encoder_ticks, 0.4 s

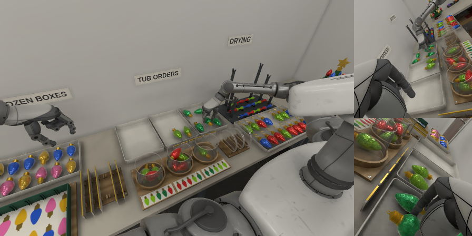R joints 68 64 -68 98 113 -57 -46, 642 -218 45, 0 0 -100, 9 100 0, 21, tips 14 25 134, 16 77 135, 7 47 71, -11 44 63. L joints 75 104 -57 92 147 -79 -57, 522 480 313, 6 -16 -99, -36 92 -17, 28, tips 14 -21 134, 17 -81 136, 7 -47 80, -11 -44 71. Torso joints 593. Base. Camera 31 328 685, 69 -37 -62, -46 -89 2
2820,2773,1280,3165,3332,1403,1525,21,14,25,134,16,77,135,7,47,71,-11,44,63,2901,3228,1394,3098,3716,1154,1404,28,14,-21,134,17,-81,136,7,-47,80,-11,-44,71,593,0,0,2048

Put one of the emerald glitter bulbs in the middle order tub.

2911,2820,1300,3251,3339,1381,1682,6,15,37,132,18,64,133,7,48,68,-11,46,60,2899,3229,1393,3099,3716,1156,1402,27,13,-21,134,17,-81,136,7,-47,79,-11,-44,71,594,0,0,2048
